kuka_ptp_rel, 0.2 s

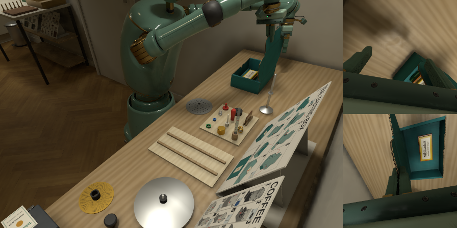R joints 140 -10 -106 43 -103 115 -61, 650 37 256, 17 -6 -98, -94 28 -18, 2. L joints 122 29 -102 49 140 -103 58, 728 272 127, 7 -15 -99, 12 -98 16, 110. Torso joints 115. Base. Camera 625 -1056 666, -32 70 -63, 93 37 -6

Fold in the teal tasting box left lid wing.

R: PTP_REL {A1 0.00, A2 -0.20, A3 -0.05, A4 -0.34, A5 0.00, A6 0.09, A7 -0.18}
R: GRIP(0.0)
L: PTP_REL {A1 1.78, A2 6.39, A3 -0.51, A4 12.83, A5 -4.44, A6 3.62, A7 2.31}
SET_base({forward 0.0, left 0.1, turn_left 0.04})
